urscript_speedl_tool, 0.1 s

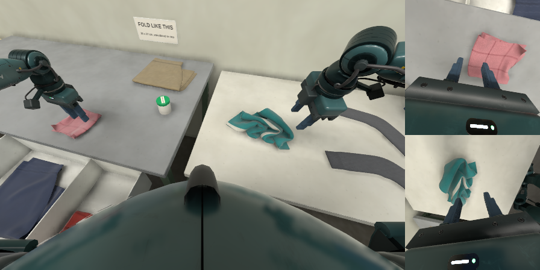R 282 328 322, 0 98 22, -1 22 -98, 50. L -464 422 416, 1 100 0, -95 1 32, 43. Base. Head 0 52. Camera 1331, 0 79 61, 100 0 0

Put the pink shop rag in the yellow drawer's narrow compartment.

speedl(in_tool([0.000, 0.000, 0.000, 0.00, 0.00, 0.00]), a=5) # right
rq_move(138) # right
speedl(in_tool([-0.006, 0.015, 0.024, 0.00, 0.00, 0.00]), a=5) # left
rq_move(155) # left
set_base([0.000, 0.000, 0.00])
set_head([0.00, 0.00])
